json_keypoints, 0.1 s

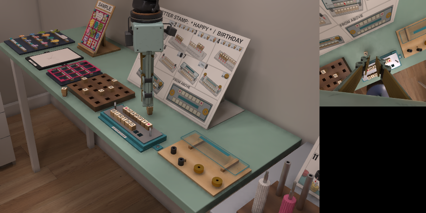R 865 -220 85, -1 -5 -100, -54 -84 5, 24. Camera 269 -940 615, 57 64 -52, 76 -65 4
{"arm": {"points": [866.0, -213.7, 204.4, 876.5, -201.5, 83.5, 852.7, -238.9, 85.8]}}

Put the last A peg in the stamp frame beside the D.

{"arm": {"points": [889.3, -209.2, 203.6, 896.9, -189.0, 83.5, 882.0, -230.8, 83.7]}}
